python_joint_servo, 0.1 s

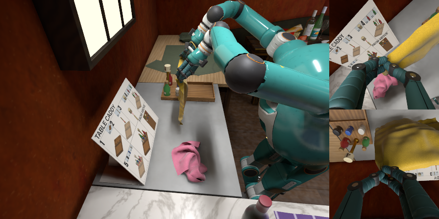R joints 114 81 -75 121 82 -79 -22, 512 -218 335, 58 0 -81, 0 100 0, 0, tips 0 -7 145, 12 4 147, -12 -3 145. L joints 119 40 -74 103 -105 90 -43, 513 -15 317, 58 0 -81, -55 -74 -39, 0, tips 0 7 145, 12 -1 145, -12 -3 146. Torso joints 462. Base. Camera 484 718 711, 11 -78 -61, -99 -11 -4
right.servo_j([1.990, 1.417, -1.302, 2.109, 1.432, -1.382, -0.382])
right.gripper.move(0.000)
right.move_thumb(0.000, -0.007, 0.145)
right.move_index(0.012, 0.004, 0.147)
right.move_middle(-0.012, -0.003, 0.145)
left.servo_j([2.074, 0.702, -1.284, 1.802, -1.834, 1.579, -0.756])
left.gripper.move(0.000)
left.move_thumb(0.000, 0.007, 0.145)
left.move_index(0.012, -0.001, 0.145)
left.move_middle(-0.012, -0.003, 0.146)
torso.move(0.462)
base.move(0.000, 0.000, 0.000)

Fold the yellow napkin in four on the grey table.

right.servo_j([1.986, 1.422, -1.315, 2.120, 1.424, -1.370, -0.375])
right.move_thumb(0.000, 0.007, 0.138)
right.move_index(0.012, -0.010, 0.141)
right.move_middle(-0.012, -0.012, 0.141)
left.servo_j([2.072, 0.699, -1.286, 1.803, -1.835, 1.579, -0.753])
left.move_thumb(0.000, -0.007, 0.138)
left.move_index(0.012, 0.007, 0.141)
left.move_middle(-0.012, 0.007, 0.141)
